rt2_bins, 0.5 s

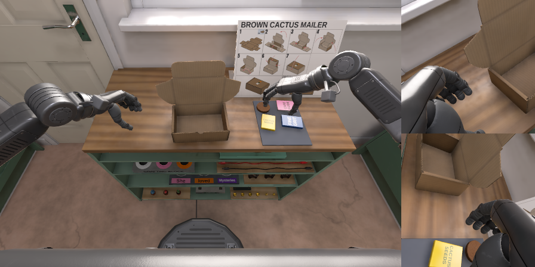R 506 -273 916, 0 0 -100, 50 87 0, 72, tips 15 3 124, 21 90 125, 4 91 125, -12 91 122, -28 92 108. L 442 213 942, 2 -34 -94, -98 19 -9, 56, tips 15 -12 124, 21 -82 125, 4 -83 125, -12 -83 122, -28 -84 109. Base. Head 0 55. Camera 74 -1 1400, 55 0 -83, 0 -100 0

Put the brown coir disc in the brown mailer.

0 195 130 92 128 128 128 63 128 128 128 128 128 128 128 128 128 128 128 128 128 128 128 128 128 128 128 128 128 106 128 128 128 128 128 128 128 128 128 128 128 128 128 128 128 128 128 128 128 128
